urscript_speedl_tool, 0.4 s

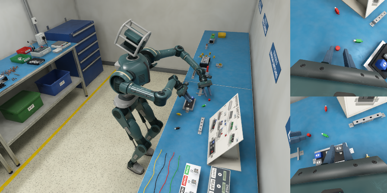R 290 1007 1316, 61 74 -29, -43 0 -90, 25. L 468 1056 1430, 21 70 -68, -95 0 -30, 31. Base. Camera 1101, -4 59 81, 100 6 0

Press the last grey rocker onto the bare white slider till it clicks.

speedl(in_tool([-0.024, -0.113, 0.011, 0.12, 0.00, -0.15]), a=5) # right
rq_move(222) # right
speedl(in_tool([0.000, 0.000, 0.000, 0.00, 0.00, 0.00]), a=5) # left
rq_move(183) # left
set_base([0.000, 0.000, 0.000])
